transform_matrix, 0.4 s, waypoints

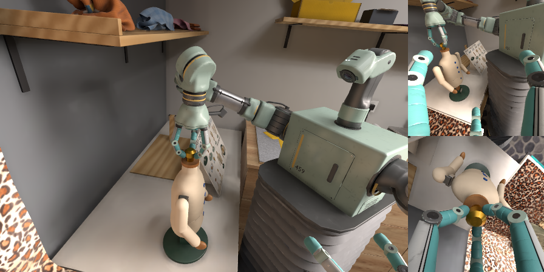R 436 -181 404, 0 0 -100, 58 81 0, 27, tips 0 -21 146, 19 9 146, -19 13 146. L 353 215 405, -28 -96 -7, -90 23 37, 142, tips 0 82 147, 71 -41 147, -71 -41 147. Base. Camera 670 281 731, -45 -76 -47, -88 47 8
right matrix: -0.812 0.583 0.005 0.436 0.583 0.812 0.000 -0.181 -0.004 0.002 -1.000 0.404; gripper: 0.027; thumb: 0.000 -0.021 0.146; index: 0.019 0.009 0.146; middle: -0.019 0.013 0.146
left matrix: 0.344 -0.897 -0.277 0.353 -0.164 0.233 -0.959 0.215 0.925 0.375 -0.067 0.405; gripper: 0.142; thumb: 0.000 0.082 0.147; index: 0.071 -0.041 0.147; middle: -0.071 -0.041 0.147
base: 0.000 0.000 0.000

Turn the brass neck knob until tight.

right matrix: -0.869 0.494 0.003 0.436 0.494 0.869 -0.001 -0.182 -0.003 0.001 -1.000 0.406; gripper: 0.013; thumb: 0.001 -0.011 0.141; index: -0.001 0.010 0.138; middle: -0.008 -0.006 0.138
left matrix: 0.343 -0.898 -0.277 0.353 -0.165 0.233 -0.958 0.215 0.925 0.375 -0.068 0.405
